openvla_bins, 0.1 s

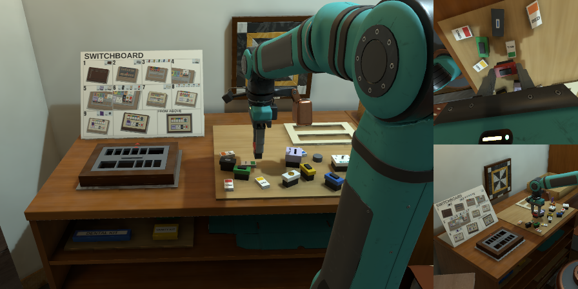R 114 -1 985, 2 89 45, -3 -45 89, 44. Camera 1318, -1 -89 -46

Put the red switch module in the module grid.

109 125 129 128 128 128 79
